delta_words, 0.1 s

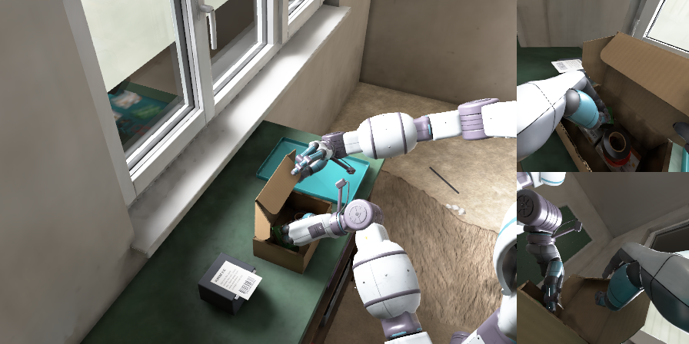R 92 951 1006, -72 23 -66, 0 -94 -33, 19, tips 22 33 152, 22 92 154, 9 54 88. L 63 1054 891, -39 70 60, 84 -1 55, 0, tips 25 -50 152, 26 -65 155, 8 -56 79. Camera 1886, -1 68 73, 100 2 0

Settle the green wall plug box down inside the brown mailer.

R right 18 up 11 away 18 tipnear 4 cw 4 tipright 7 open 12t499489501i499502500m500501504 L left 1 down 6 away 1 tipnear 1 open 1t497491497i501511496m500500500
